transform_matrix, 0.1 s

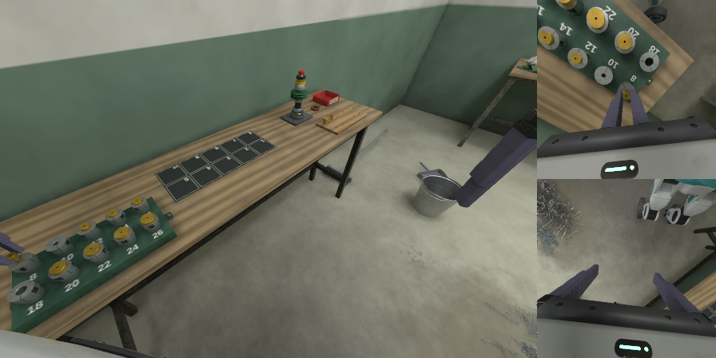R 400 -300 325, 0 0 -100, 0 100 0, 128. L 230 649 102, 0 0 -100, -99 -15 0, 18. Base. Camera 150 17 549, 70 15 -70, 21 -98 0
right matrix: -1.000 0.001 0.001 0.400 0.001 1.000 0.002 -0.300 -0.001 0.002 -1.000 0.325; gripper: 0.128
left matrix: 0.151 -0.989 -0.002 0.230 -0.989 -0.151 0.000 0.649 -0.001 0.002 -1.000 0.102; gripper: 0.018
base: 0.000 0.000 0.000

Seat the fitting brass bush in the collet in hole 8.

left matrix: 0.151 -0.989 -0.004 0.229 -0.989 -0.151 0.001 0.649 -0.001 0.003 -1.000 0.089; gripper: 0.000
